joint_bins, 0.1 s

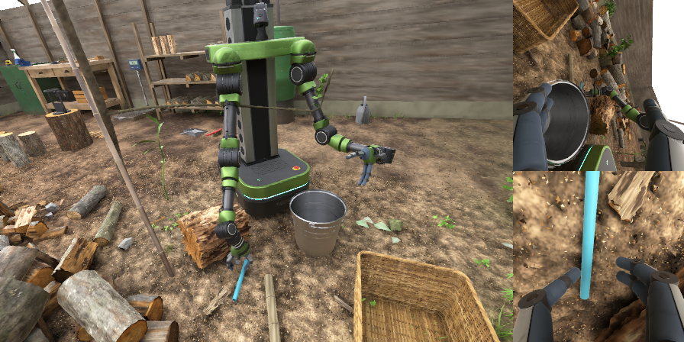R joints 30 30 26 35 -62 68, 519 -434 56, -6 -17 -98, -43 -88 17, 50, tips 0 -34 146, 12 33 147, -12 33 147. L joints 19 22 69 112 -109 71, 601 159 450, 26 -93 -27, -36 -35 86, 126, tips 0 75 145, 12 -74 147, -12 -74 147. Torso joints 76. Camera 1293 -619 1017, -81 33 -49, 42 90 -8

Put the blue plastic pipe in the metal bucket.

129 125 131 135 132 128 76 128 129 128 128 126 128 128 126 128 128 128 128 128 128 128 255 128 128 128 128 128 128 128 128 128 128
